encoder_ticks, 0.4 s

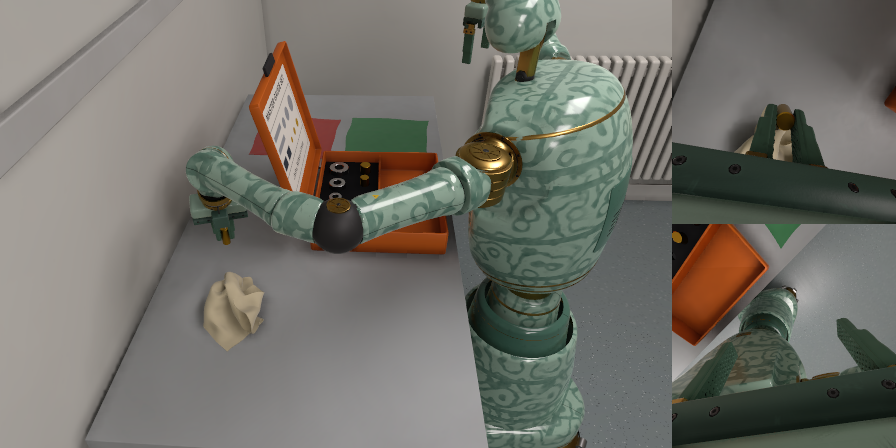R joints 140 47 -69 123 -96 144 -145, 294 -187 367, 0 0 -100, 0 -100 0, 110. L joints 107 69 -91 75 -110 97 -68, 567 488 124, 19 -17 -97, -69 -73 0, 17. Torso joints 224. Base. Camera -151 1086 861, 45 -64 -62, -83 -56 -2
3646,2578,1260,3448,961,3681,397,110,3267,2838,1014,2904,795,3155,1278,17,224,0,0,2048

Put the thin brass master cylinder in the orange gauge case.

3646,2578,1260,3448,961,3681,397,110,3279,2974,1021,3035,784,3191,1242,0,224,0,0,2048
